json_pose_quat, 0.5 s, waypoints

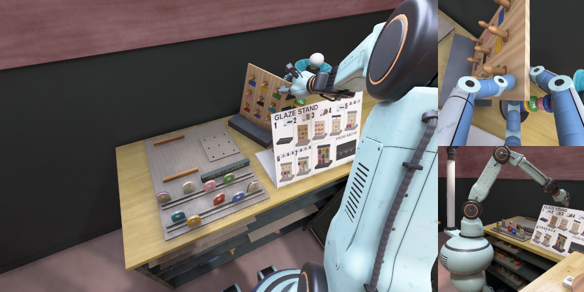R 565 -310 287, 84 0 -54, 10 -98 17, 13, tips 0 -2 141, 16 12 149, -15 14 146. Base. Camera 46 180 697, 61 -25 -75, -38 -92 0
{"arm": {"position": [0.565, -0.310, 0.287], "rotation": [0.049, 0.872, 0.087, 0.479], "gripper": 0.013, "thumb": [0.000, -0.002, 0.141], "index": [0.016, 0.012, 0.149], "middle": [-0.015, 0.014, 0.146]}, "base": [0.000, 0.000, 0.000]}

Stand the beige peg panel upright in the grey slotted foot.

{"arm": {"position": [0.568, -0.309, 0.283], "rotation": [0.055, 0.880, 0.092, 0.462], "thumb": [0.000, 0.019, 0.123], "index": [0.010, -0.006, 0.142], "middle": [-0.013, -0.004, 0.141]}}
